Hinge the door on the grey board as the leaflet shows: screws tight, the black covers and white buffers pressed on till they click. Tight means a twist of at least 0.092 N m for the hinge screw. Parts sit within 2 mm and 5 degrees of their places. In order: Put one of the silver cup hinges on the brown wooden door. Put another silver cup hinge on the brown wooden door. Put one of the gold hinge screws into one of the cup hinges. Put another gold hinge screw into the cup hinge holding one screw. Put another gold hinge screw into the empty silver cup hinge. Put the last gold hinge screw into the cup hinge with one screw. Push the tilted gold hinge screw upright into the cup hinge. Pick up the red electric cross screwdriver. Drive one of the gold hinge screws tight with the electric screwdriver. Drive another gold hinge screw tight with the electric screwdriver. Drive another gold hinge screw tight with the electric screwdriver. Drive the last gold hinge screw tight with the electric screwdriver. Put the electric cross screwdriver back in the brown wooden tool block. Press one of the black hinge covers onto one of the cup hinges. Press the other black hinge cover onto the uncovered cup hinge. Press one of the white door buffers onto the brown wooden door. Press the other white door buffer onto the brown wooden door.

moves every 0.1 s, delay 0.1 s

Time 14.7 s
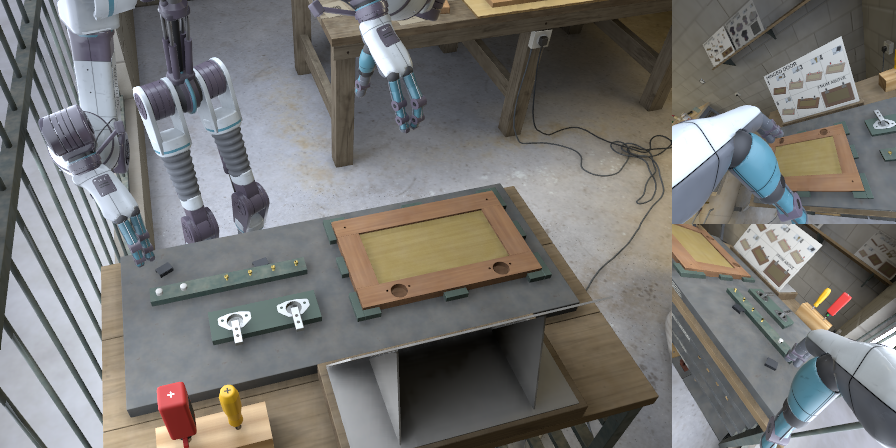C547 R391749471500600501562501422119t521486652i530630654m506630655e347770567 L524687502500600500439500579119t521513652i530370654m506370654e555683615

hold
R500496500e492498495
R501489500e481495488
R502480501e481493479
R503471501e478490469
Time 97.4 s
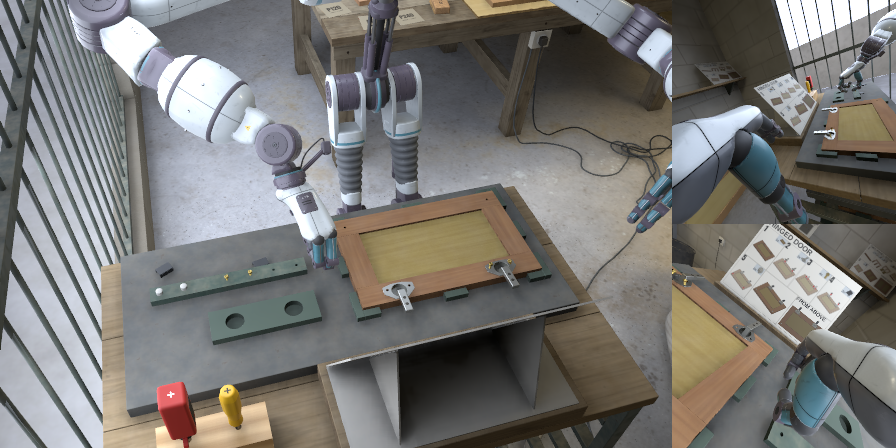C547 R486750455503600491542491410008t524538634i526578636m509554593e381656540 L657726469458590493559533574119t521514652i530370654m506370654e690703599

R449500498e479497538
R448500498501500500500
R450501498
R458507498
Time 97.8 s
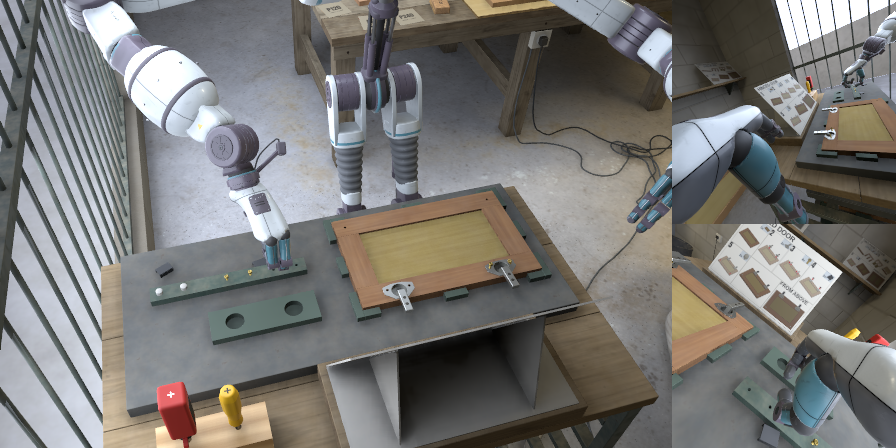C547 R463750454503600492542491410008t524538634i526578636m509554593e373655556 L657726469458590493559533574119t521514652i530370654m506370654e690703599

R469513499
R483515499500500500500
R494514500
R500508500
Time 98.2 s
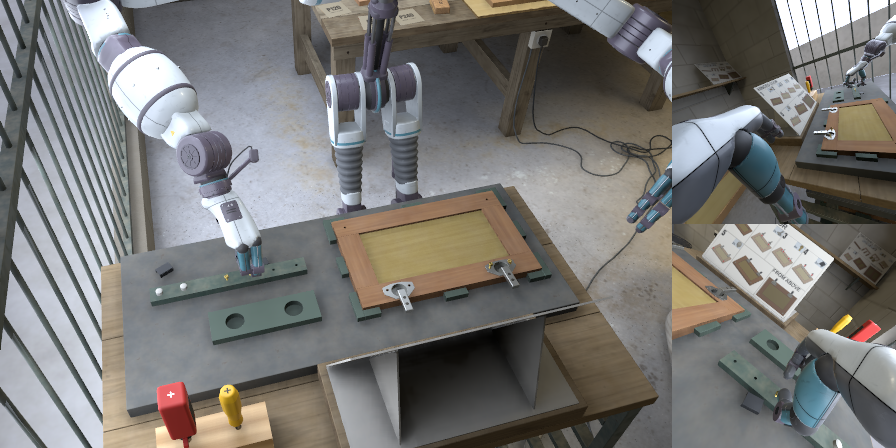C547 R454756454504600492543491410008t524538634i526578636m509554593e372656560 L657726469458590493559533574119t521514652i530370654m506370654e690703599

hold
R500500500
hold
R500501500
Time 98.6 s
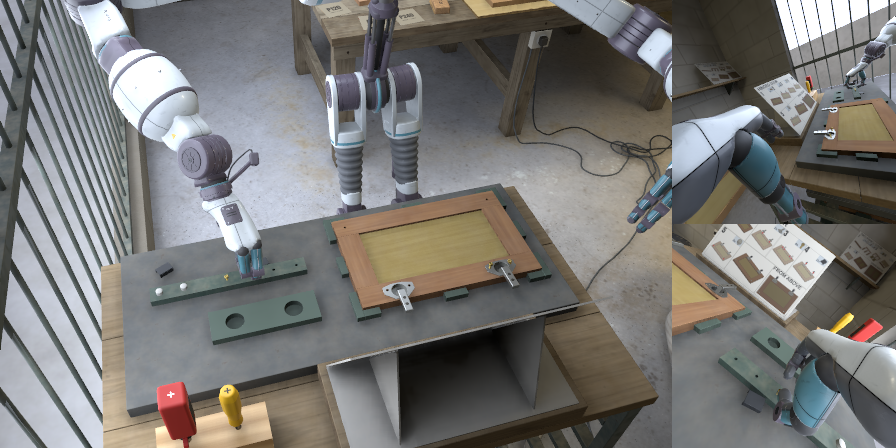C547 R454757454503600492542491410008t524538634i526578636m509554593e372656560 L657726469458590493559533574119t521514652i530370654m506370654e690703599

R500505500
R500508500
R500509500
R500509500
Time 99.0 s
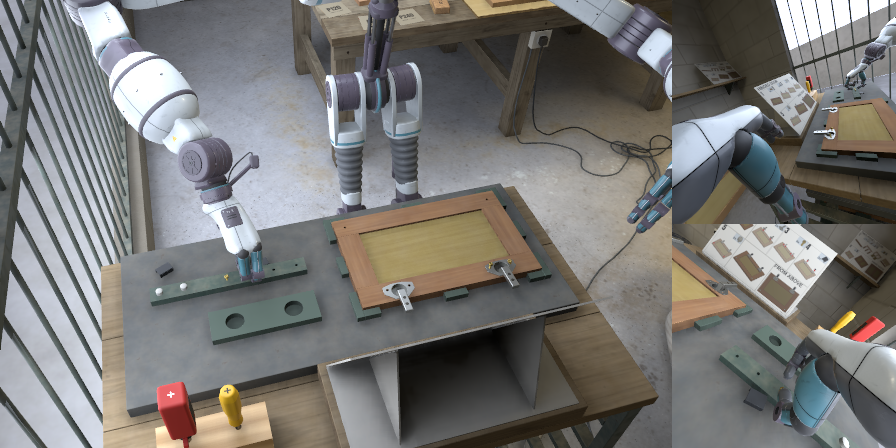C547 R454760454503600492543491410008t524538634i526578636m509554593e372656558 L657726469458590493559533574119t521514652i530370654m506370654e690703599

R500508500
R500507499
R500504500
hold
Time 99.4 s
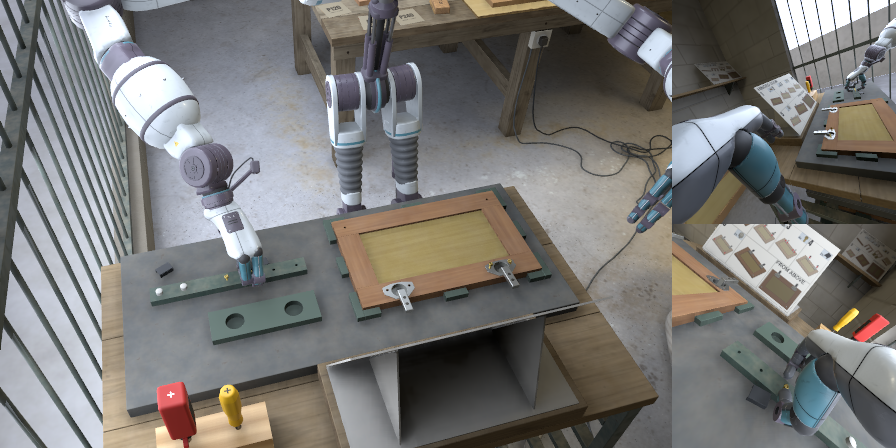C547 R454762454503600492542491410008t524538634i526578636m509554593e373657557 L657726469458590493559533574119t521514652i530370654m506370654e690703599

hold
Rt500503500i500498500
Rt500506500i500494500
hold
Ri501494500
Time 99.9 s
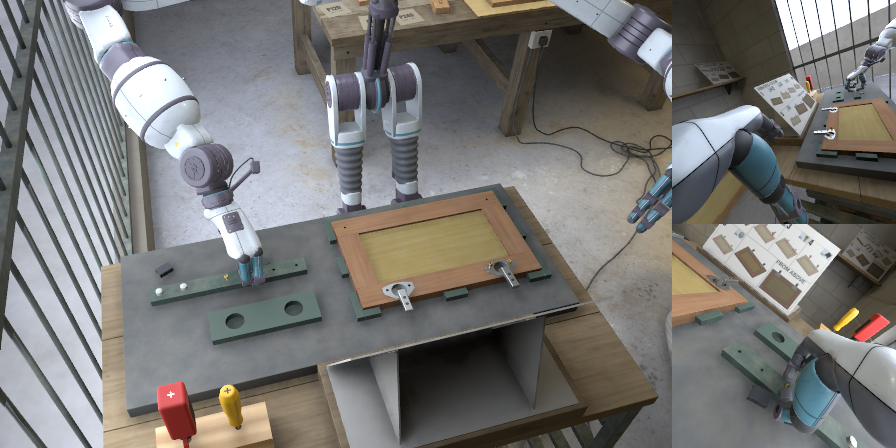C547 R454762454503600492542491410001t524543634i527574636m509554593e373657557 L657726469458590493559533574119t521514652i530370654m506370654e690703599

Rt500503500i501494500
Ri501494500
Rt500499500i501494500
Rt500500499i500499499m500500499
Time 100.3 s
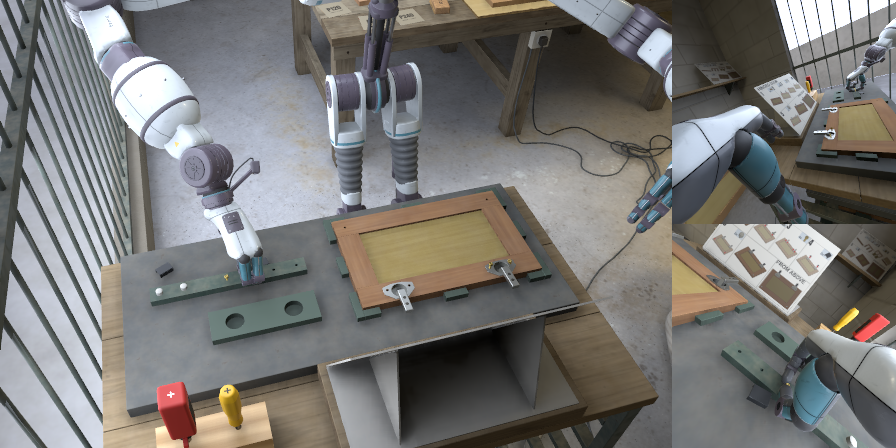C547 R454762454503600492542491410000t524544634i528568637m509554593e373657557 L657726469458590493559533574119t521514652i530370654m506370654e690703599

Rm500500497
hold
Rt500504499i500498499m500500497
Rm500500498
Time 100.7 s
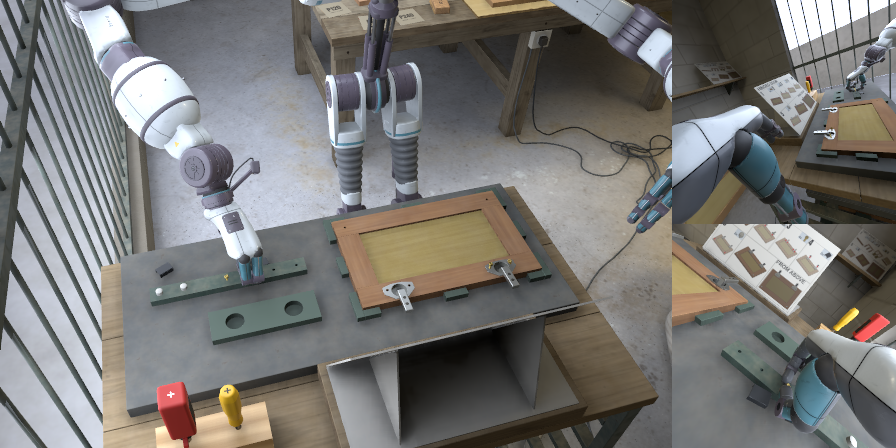C547 R454762454503600492542491410000t524544633i527569636m509554589e373657557 L657726469458590493559533574119t521514652i530370654m506370654e690703599

hold
Rt501502499m500500499
R500499500
R500497500
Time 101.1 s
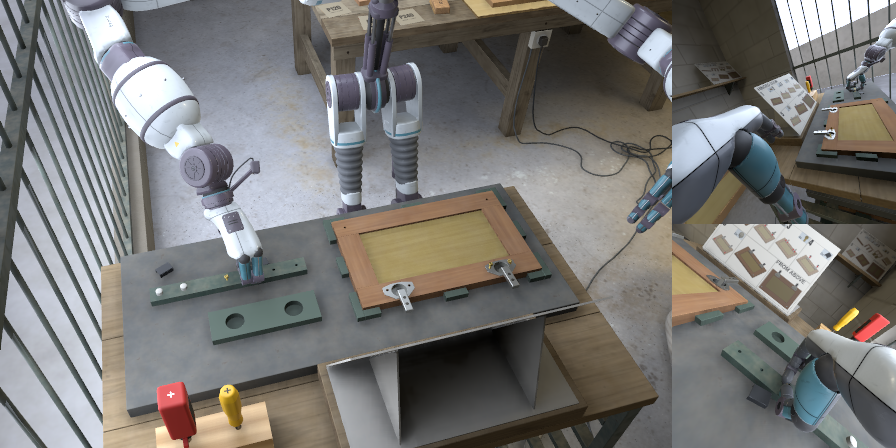C547 R454762454503600492543491410000t524546633i527568635m509554588e373657557 L657726469458590493559533574119t521514652i530370654m506370654e690703599

R500496500t500501500
R499495500
R499493500i500499500
R500491500
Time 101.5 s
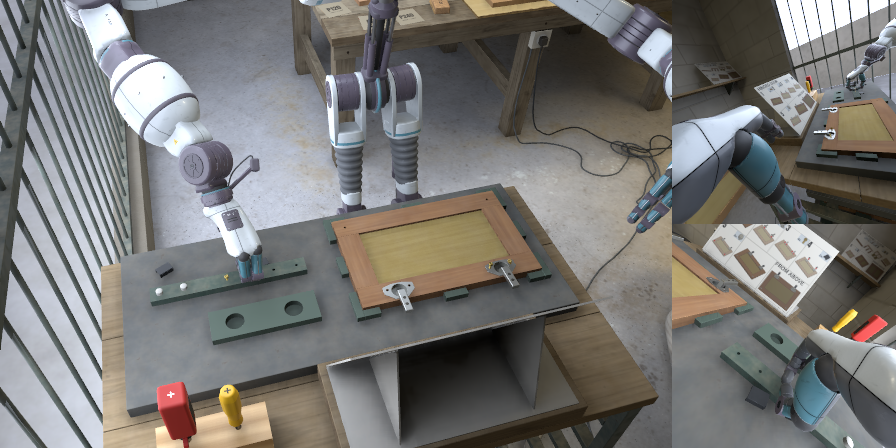C547 R454760454503600492542491410000t524546633i528567635m509554588e372656558 L657726469458590493559533574119t521514652i530370654m506370654e690703599

R501488500
R504484499t500501500i500499500
R515482498499500500500
R528484498499500499500
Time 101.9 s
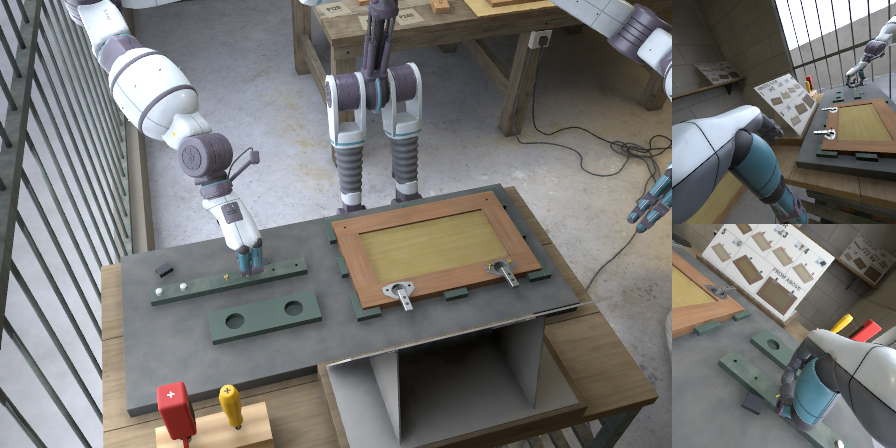C547 R457754454504600491542491410000t524547633i528566635m509554588e372656559 L657726469458590493559533573119t521514652i530370654m506370654e690703599

R540490496498500499500
R549497495497500500500t500501500e515499466
R541500496497500500500i500499500
R520499498
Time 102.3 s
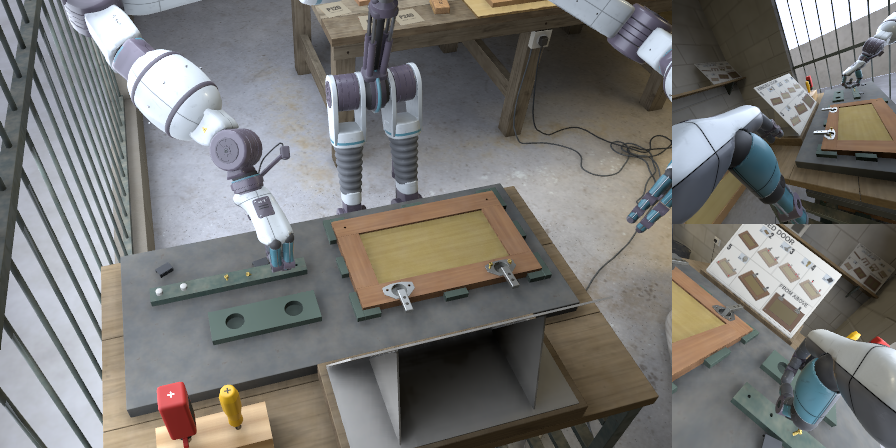C547 R475751452504599488542487410000t524547633i528566635m509554588e377656547 L658726468458590493559533574119t521514652i530370654m506370654e690702599

hold
Ri500499499
hold
hold
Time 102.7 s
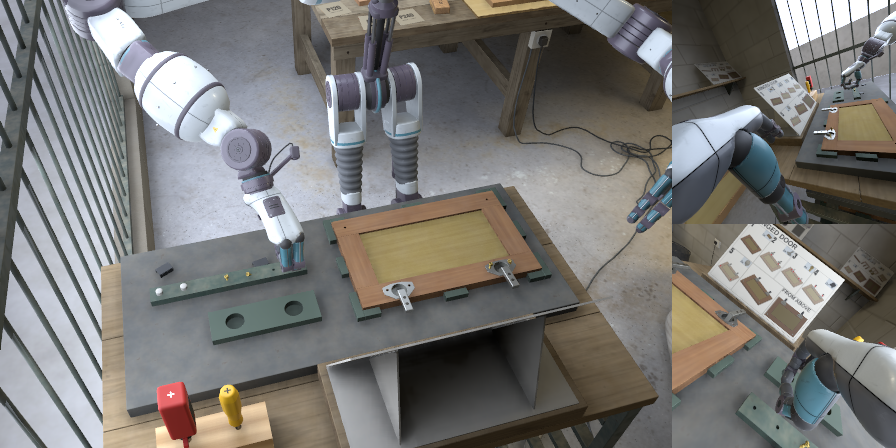C547 R476751452504599487542487410000t524547633i528565635m509554588e377656547 L657726469458590493559533573119t521514652i530370654m506370654e690702599

Ri500499500
hold
R497500500502498499500t500498500i500504500m500500501
R493501500504495497500t500493500i499510500m500500503
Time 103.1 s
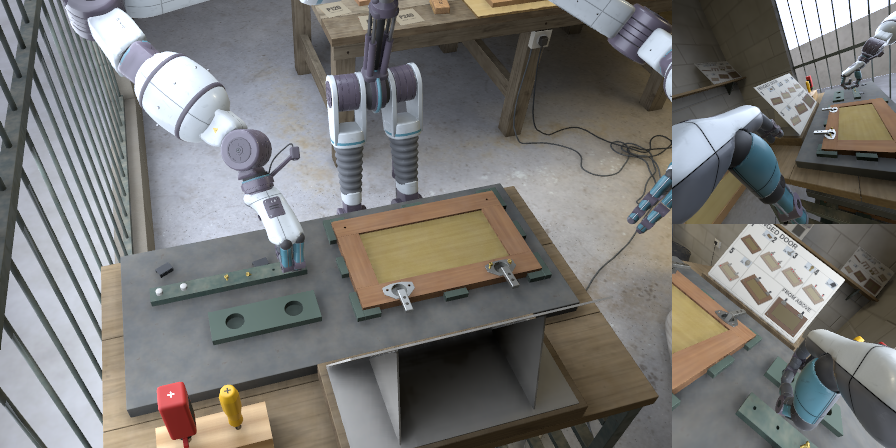C547 R475751452506599489544488411000t524547633i528567635m509554589e377656547 L658726469458590493559533574119t521514652i530370654m506370654e690702599

R490502499505493496500t500492500i499512500
R489502499506492495500m500500504
R489502498507492494500i499504500
R488502498507492494500
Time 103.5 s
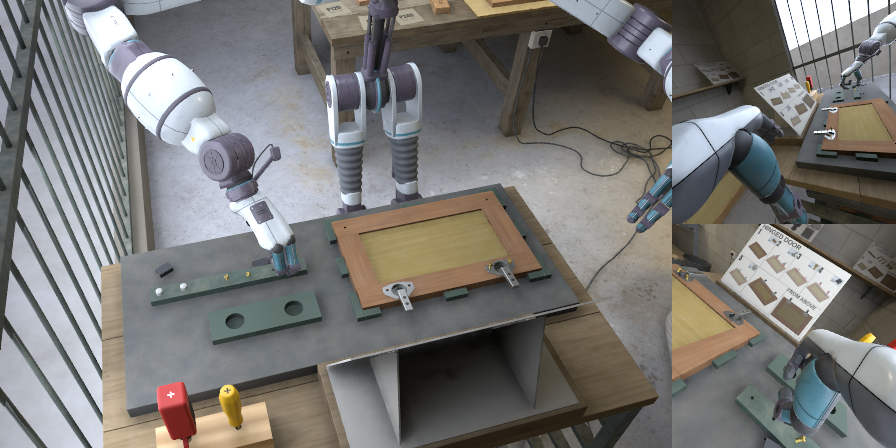C547 R471752452513599498552492415006t524540633i527577635m509554593e376655549 L657726469458590493559533574119t521514652i530370654m506370654e690702599

R488502498506491495500
R488501498506491494500
R488501497507491494500
R487502497508490494500e504507493
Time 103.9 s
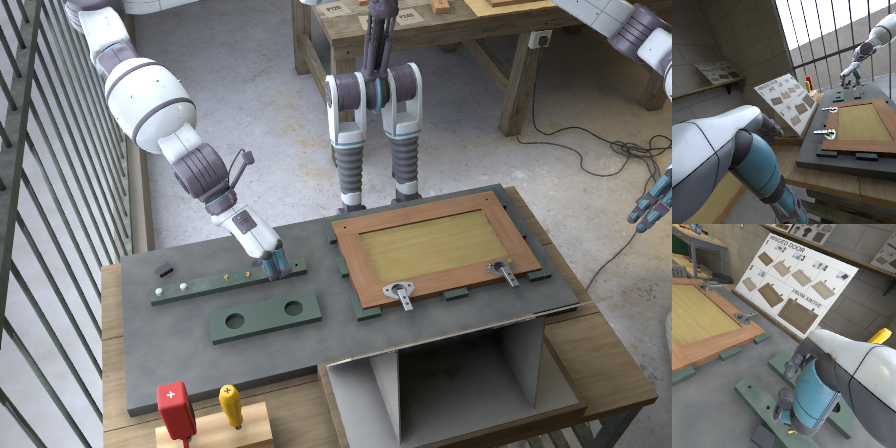C547 R466752451521597509562494422006t524539633i526578635m509554593e376655549 L657726469458590493559533574119t521514652i530370654m506370654e690702599

R486504498509489493500e505509491
R485504498510488492500
R485503497509487492500
R485502497509488492500
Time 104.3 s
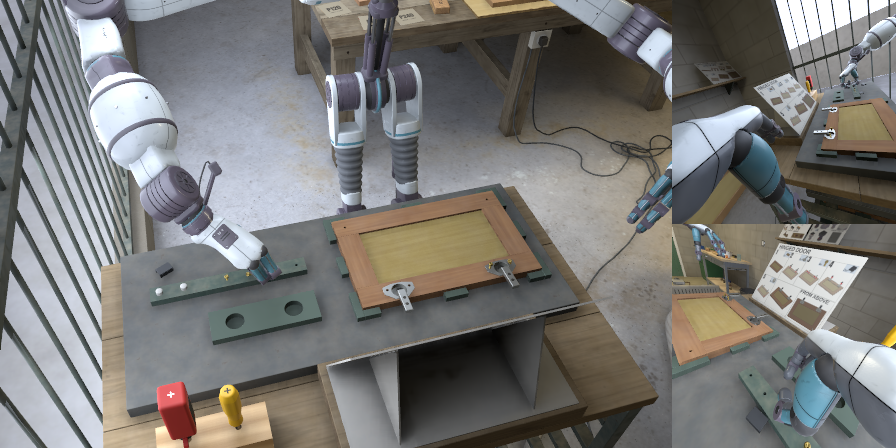C547 R459754451529592528576496435006t524539633i526578635m509554593e379658544 L657726468458590493559533574119t521514652i530370654m506370654e690702599

R486503497509488492500
R487504497508489493500
R489506498507491495500
R492508499506494497500
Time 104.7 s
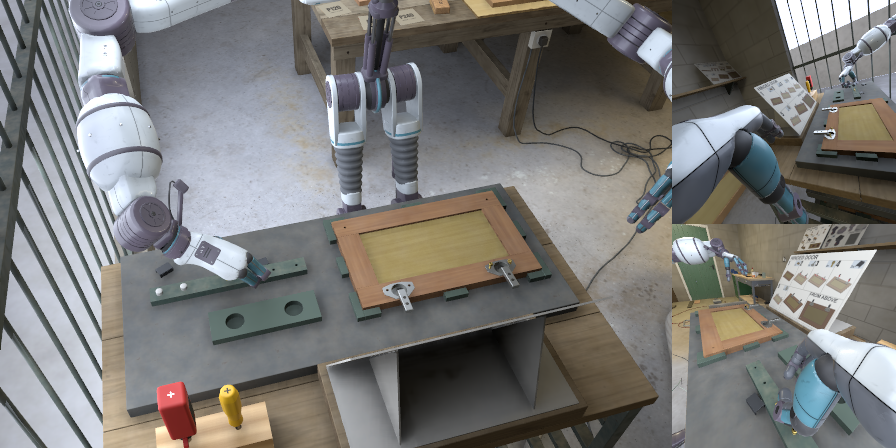C547 R454755451532585541584494446006t524539633i526578635m509554593e384662536 L657726468458590493559533574119t521514652i530370654m506370654e690702599

R496509499504496498500
R498507500
hold
R500500500
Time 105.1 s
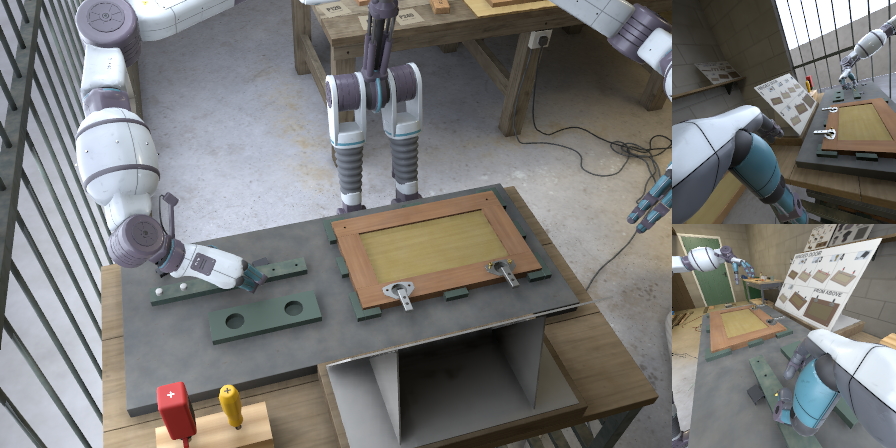C547 R453757451533583545586494449006t524539633i526578635m509554593e387664533 L657726468458590493559533574119t521514652i530370654m506370654e690702599

hold
hold
R500503502500502500500t500498500i500502500
R500506504500503500500
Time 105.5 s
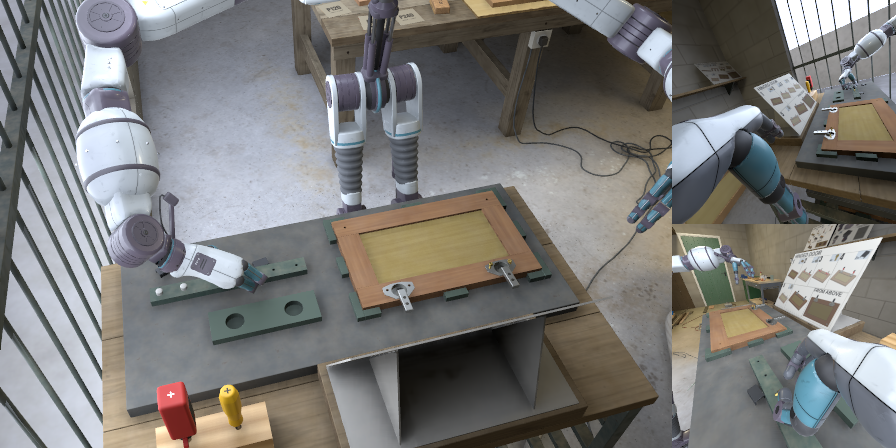C547 R453758451533583544585494448007t524539633i526578635m509554593e386664533 L657726468458590493559533574119t521514652i530370654m506370654e690702599

R500507505500503500500
R502507505500502500500
R502507504500502500500
R502507503
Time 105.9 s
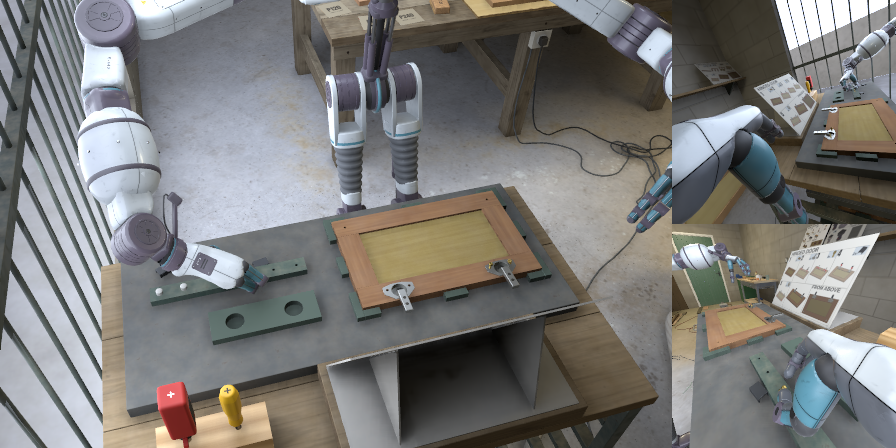C547 R454761453534583543583495445009t524537633i526580635m509554593e385665535 L657726469458590493559533574119t521514652i530370654m506370654e690702599

R501504502
hold
R500500500
hold
L500500500
hold
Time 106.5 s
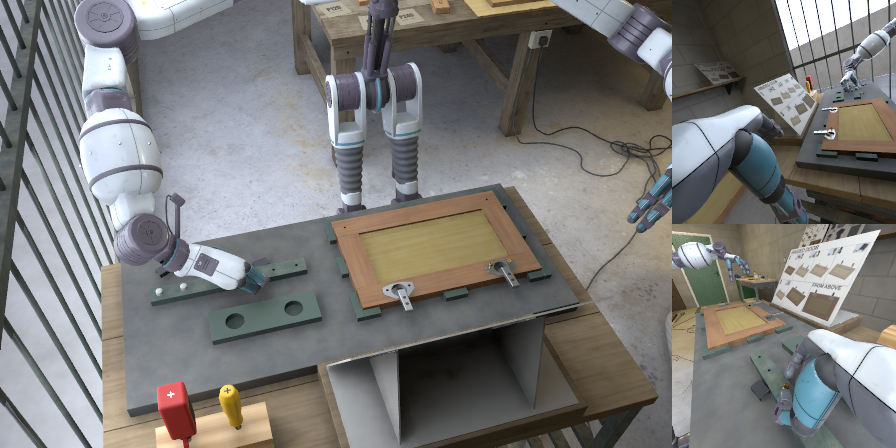C547 R454762453535583543583494444009t524537633i526580635m509554593e385665535 L657726469458590493559533574119t521514652i530370654m506370654e690702599

R499500500t500502500i500499500
Rt500505500i500495500
Rt500505500
Rt500504500i501495500
Ri501495500
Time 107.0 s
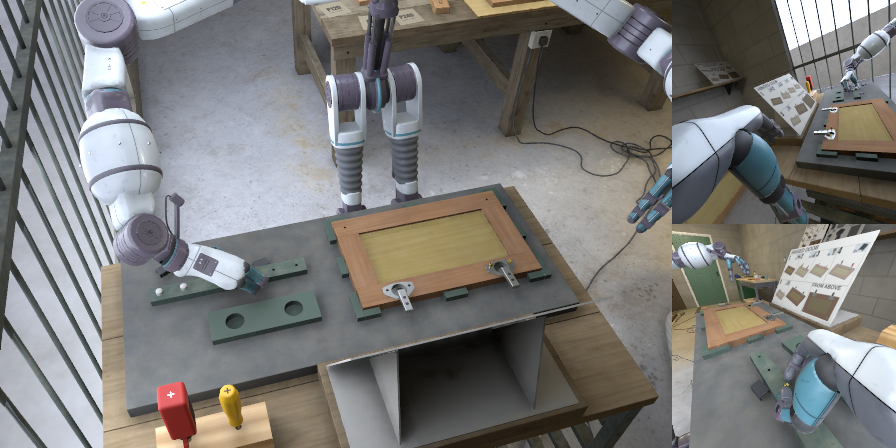C547 R454762454535583543583494444002t524542633i527575635m509554593e385665535 L657726469458590493559533574119t521514652i530370654m506370654e690702599

Rt500502500i501495500
Rt500502500i500495500
Rt500503500i500495500
Rt500499500i500499500
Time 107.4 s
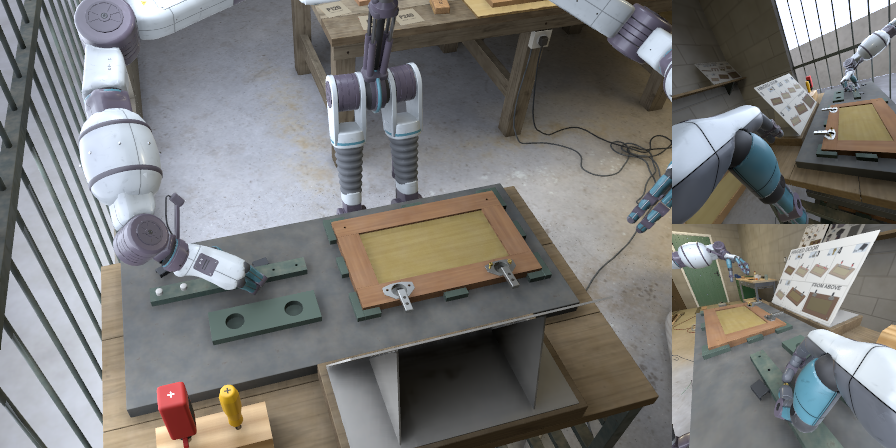C547 R454762454535583543583494444000t524544633i527570636m509554593e385665535 L657726469458590493559533574119t521514652i530370654m506370654e690702599

Rt500500499i500499499m500500498
Rm500500497
Rt500503499i500498499m500500496
hold
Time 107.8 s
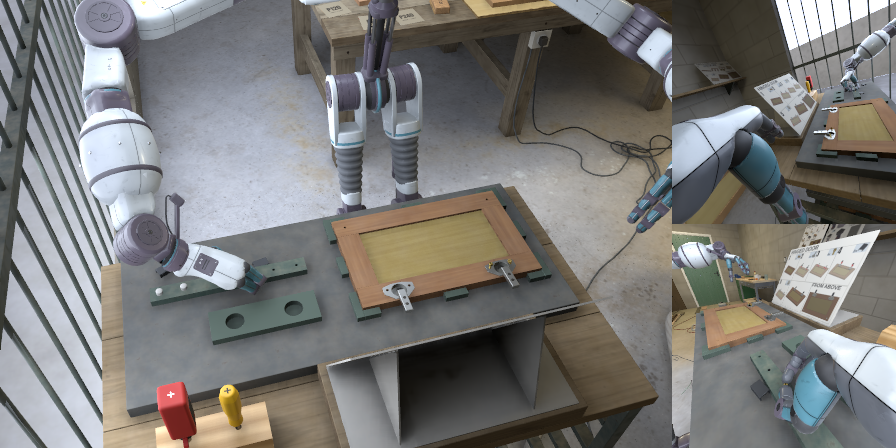C547 R454762454535583543583494444000t524543633i527569635m509554590e385665535 L657726469458590493559533574119t521514652i530370654m506370654e690702599

Rm500500498
hold
Rt500501500
R500500500499500500500
R500499500497500501500
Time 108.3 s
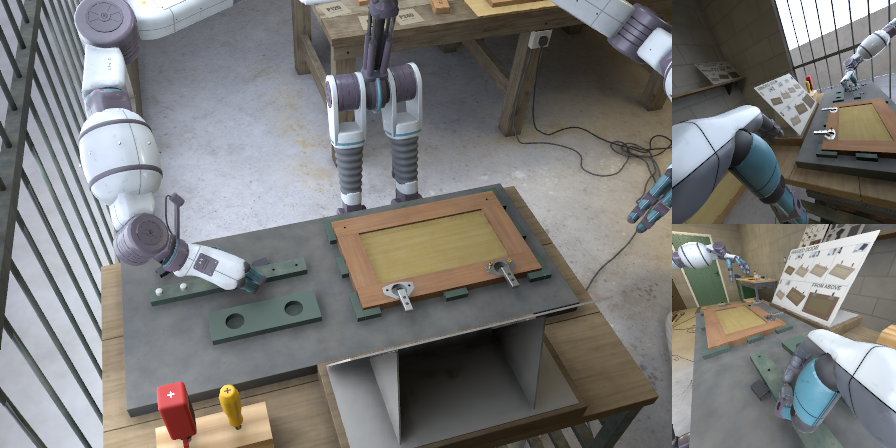C547 R454762453535584543583494444000t524544633i527569635m509554588e385665535 L657726469458590493559533574119t521514652i530370654m506370654e690702599

R500498500496500503500
R500496500495500504500
R500495500493500504500
R500495500492500504500
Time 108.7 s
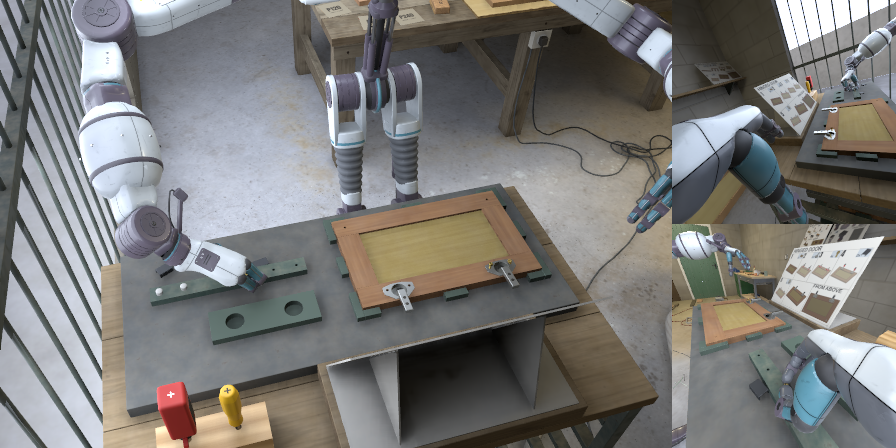C547 R454761453530588536583494445000t524544633i527569635m509554588e383663538 L657726468458590493559533574119t521514652i530370654m506370654e690702599

R499494500493500505500
R500492500493500505500
R501488499494500503500
R502484500
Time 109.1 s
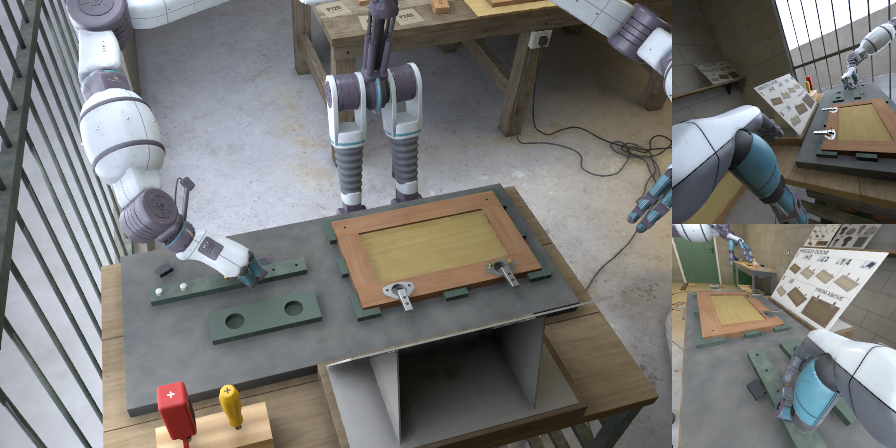C547 R454757452524593526584494445000t524544633i527569635m509554588e380660543 L657726469458590493559533574119t521514652i530370654m506370654e690702599

R513483500498502501500
R526484498497505502500e498492503
R540490498495508503500e500492499
R549496498493510503500
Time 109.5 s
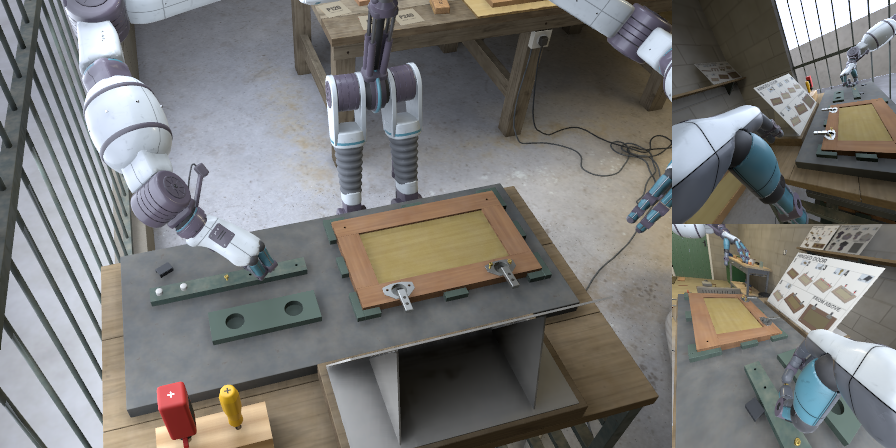C547 R464751451523595520580494440000t524544633i527569635m509554588e379657544 L657726468458590493559533573119t521514652i530370654m506370654e690702599

R550500498493510503500
R547499497493510503500t500502499
R543499498493509503500i500499500e510491483
R538500499494508502500t500501500m500500505
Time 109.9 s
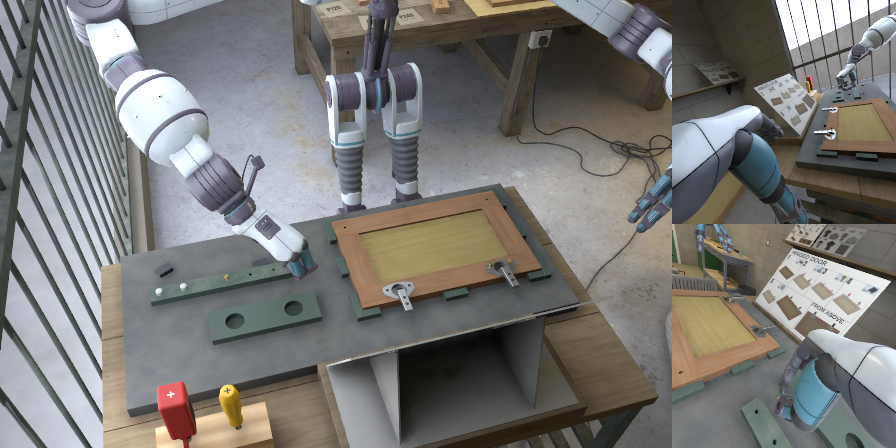C547 R486751450520598507570491429000t524545633i528567635m509554588e382655538 L657726469458590493559533574119t521514652i530370654m506370654e690702599

R534499499494507502500t500504501i500497501
R533501499495507502500t500504501
R535500498495507502500t500505500i500498500e511513485
R535500498494507503500t500501499i500498499e512520485
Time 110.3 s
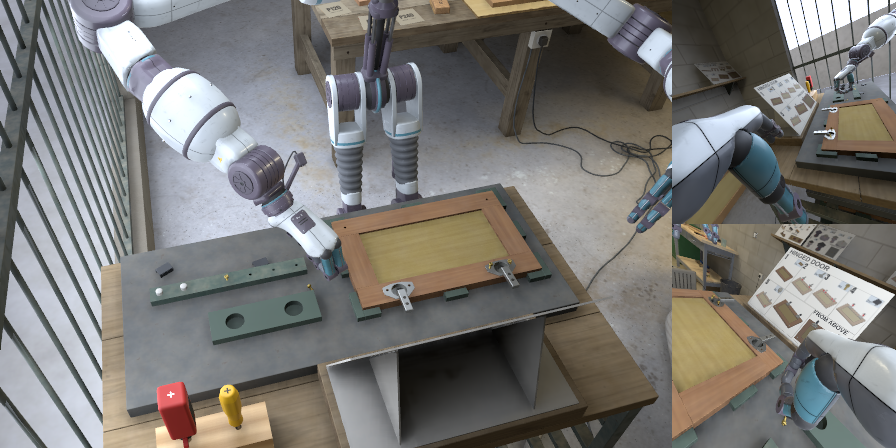C547 R499751449517598499563488424000t524548634i528566636m509554593e387656531 L657726469458590493559533574119t521514652i530370654m506370654e690702599

R536500498494508503500t500501499m500500498e515519483
R525499498496506501500m500500496e512511487
hold
R499502501499500500500m500500497
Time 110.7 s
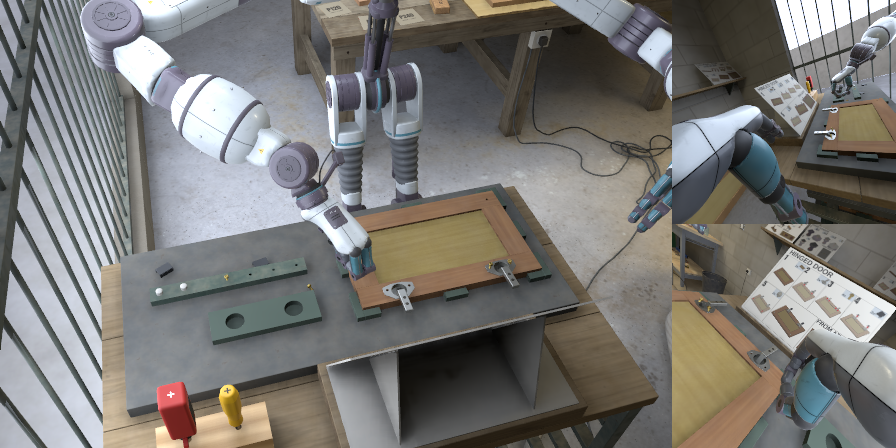C547 R510751448514599493558486420000t524548633i528565636m509554590e392661525 L658727469458590493559533574119t521514652i530370654m506370654e690702599

hold
hold
hold
R499500500499498500500
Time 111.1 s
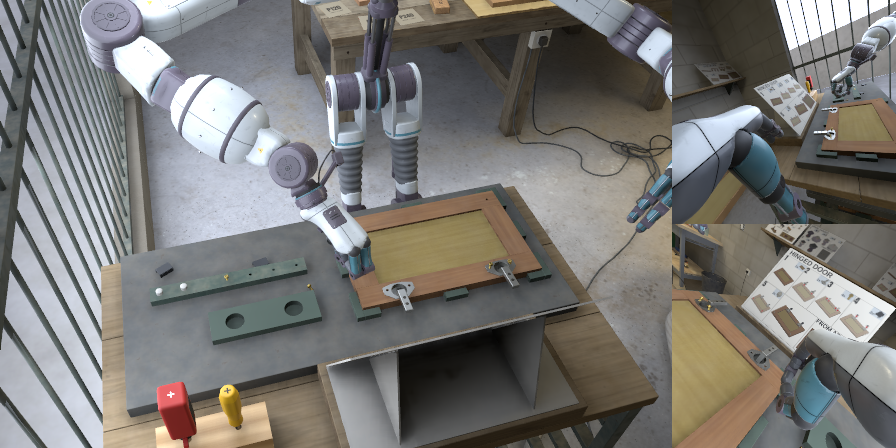C547 R509751448515599492558485420000t524548633i528565636m509554589e392661526 L657726469458590493559533574119t521514652i530370654m506370654e690702599

R497500499497495501500t500500499i500500499
R495500499496491501500t500495500i499506500m500500502
R493500499495488502500t500491501i498511500m499500503
R491501499494485502500t500491500i498511500
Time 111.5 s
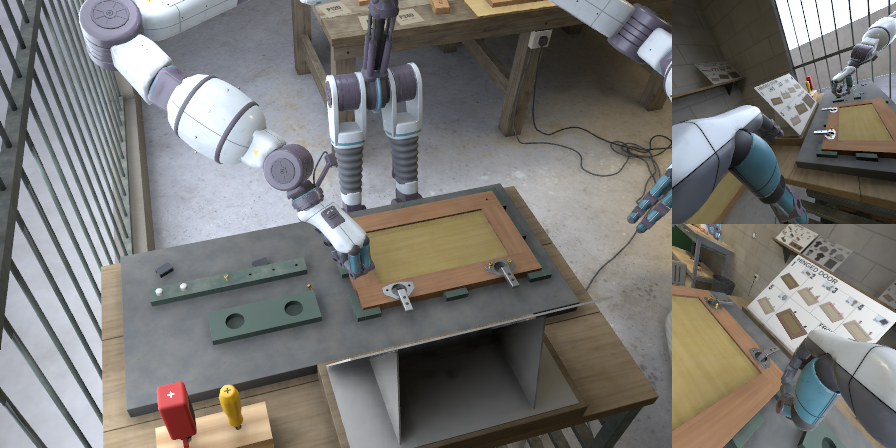C547 R507751448514598488568482429000t524544633i527570636m509554590e390660527 L657726469458590493559533574119t521514652i530370654m506370654e690702599

R491501499494484502500i499507500m500500503 L500500500
R490501499493483502500m500500502
R490501499493484502500e501479498
R491501499494486502500e503481496
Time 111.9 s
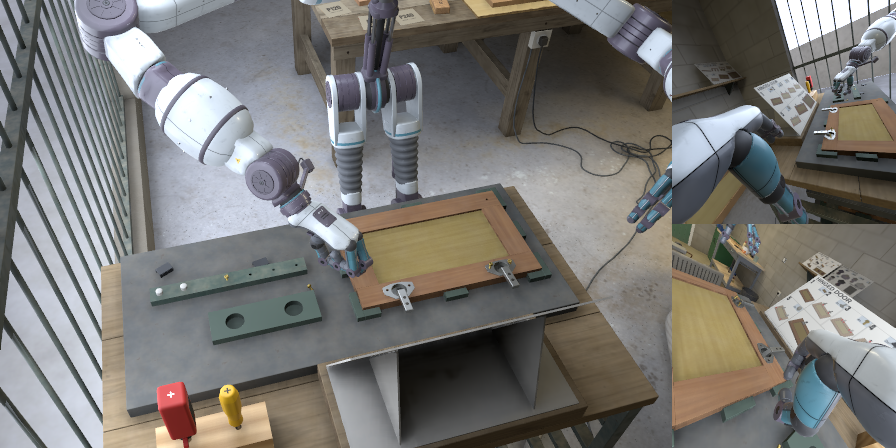C547 R503751447515597481584478450007t524538633i526577636m508554593e390654528 L657726469458590493559533574119t521514652i530370654m506370654e690702599

R493500499495488502500e501490499
R493502499496489502500e498502502
R493501499495488501500e495512507
R492501499495487502500e493520510
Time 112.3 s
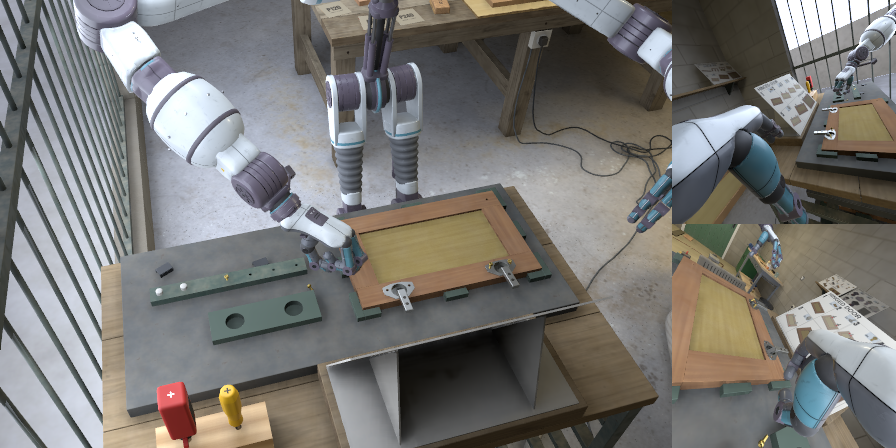C547 R500752446516596476592477468007t524538633i526577636m508554593e389653529 L657727469458590493559533574119t521514652i530370654m506370654e690703599

R491499498494486502500e493521511
R491502500493484502500e495518508
R490500498492483502500
R490499497493483502500
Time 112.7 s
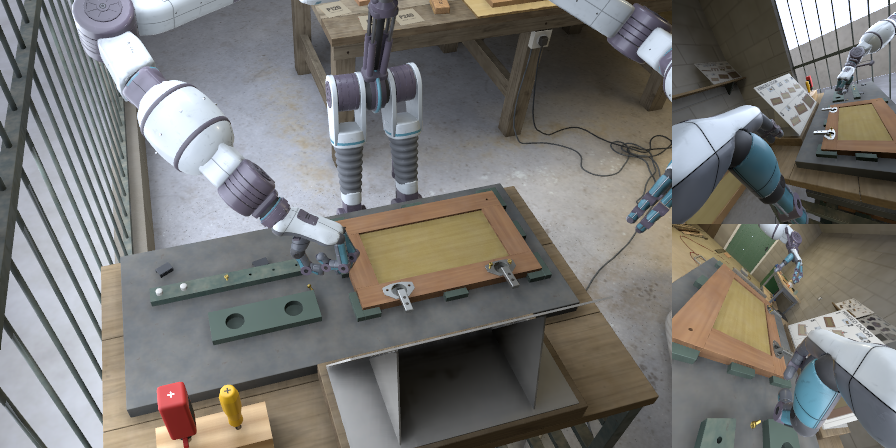C547 R496752445519593470597478492007t524538633i526577636m508554593e386661533 L657726469458590493559533574119t521514652i530370654m506370654e690702599

R490501497493483502500
R490502498493483502500
R490502498493483502500
R489503498492484502500
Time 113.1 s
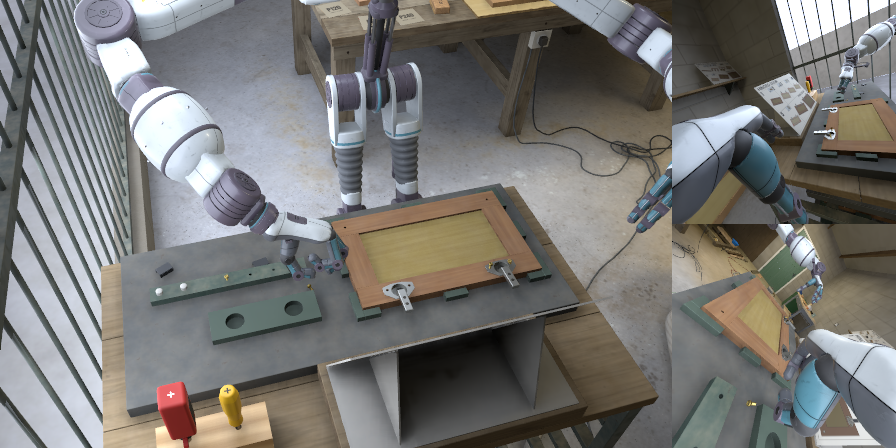C547 R492752444525591466596481520007t524538633i526577636m508554593e386664533 L657726469458590493559533574119t521514652i530370654m506370654e690702599

R490508498493485502500
R491513498494486502500
R494516498496490502500
R497516499498495501500e505503494
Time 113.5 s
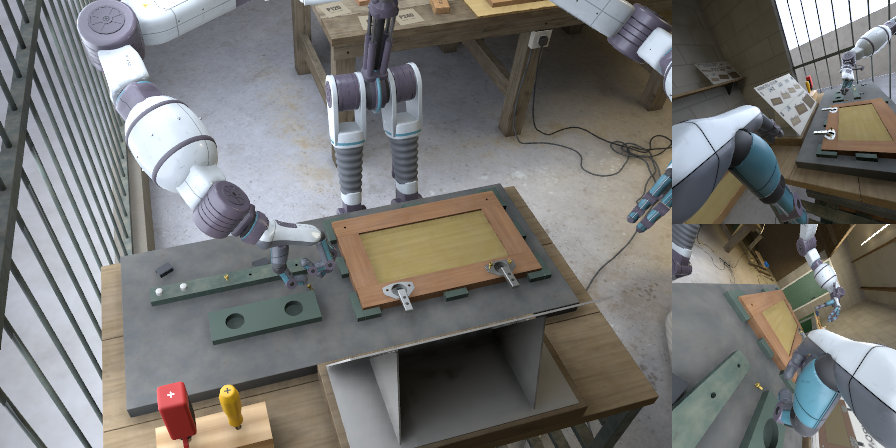C547 R488757443530588463591486540007t524538633i526577636m508554593e388668532 L657726469458590493559533574119t521514652i530370654m506370654e690702599

R499513500
hold
R500502500500500501500
R500500500
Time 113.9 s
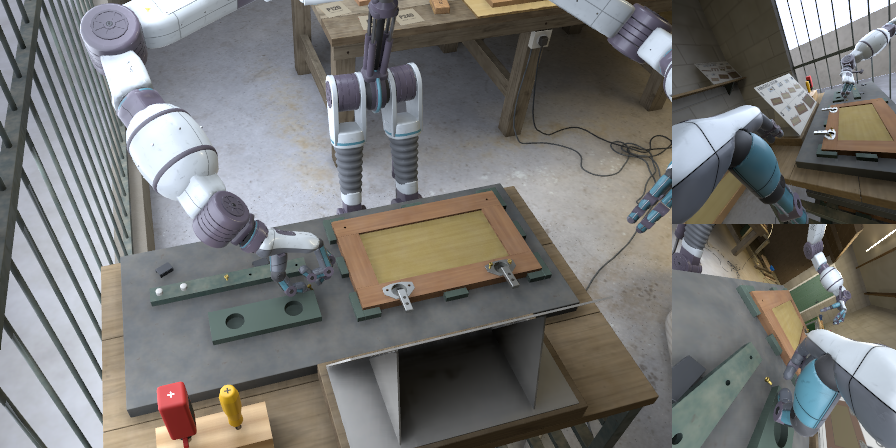C547 R488760443530588463590487542007t524538633i526577636m508554593e389668531 L657726469458590493559533574119t521514652i530370654m506370654e690702599

hold
R499501504
R497505510500498500500
R496507512
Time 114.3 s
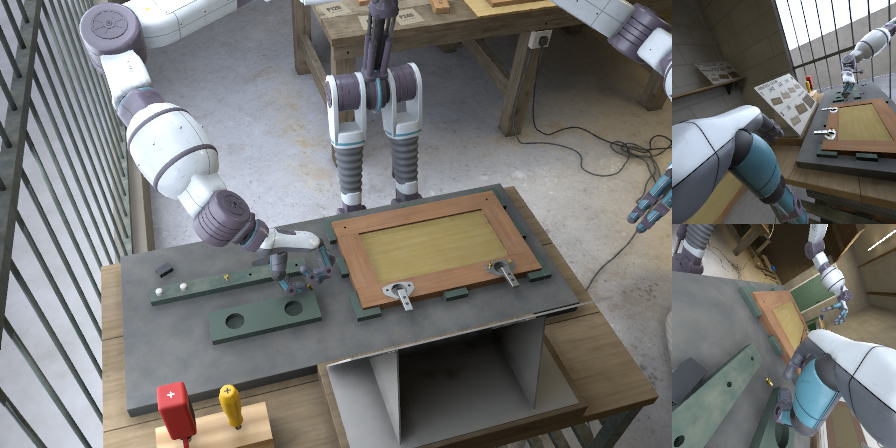C547 R487761445530588463590487543007t524538633i526577636m508554593e388668532 L657726468458590493559533574119t521514652i530370654m506370654e690702599

R497507511500498500500
R498507507
R499509503
R500509501
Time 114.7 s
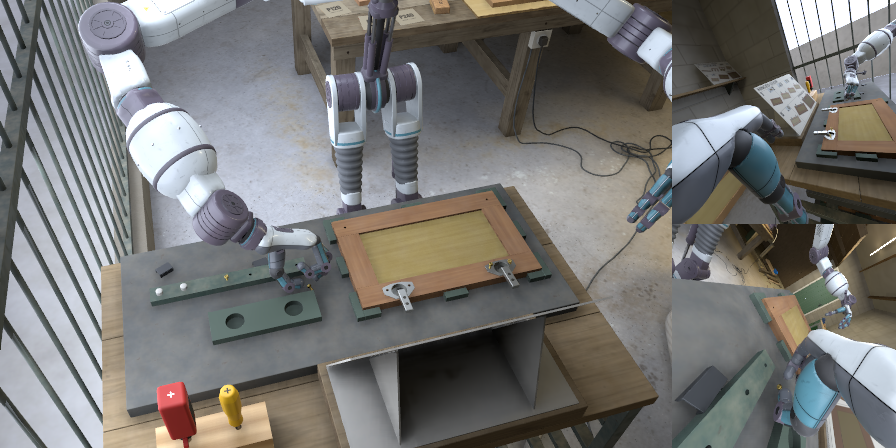C547 R486764449531588463589487544007t524538633i526577636m508554593e387669533 L657726469458590493559533574119t521514652i530370654m506370654e690702599

R501508500
R500506500
R500504500
hold
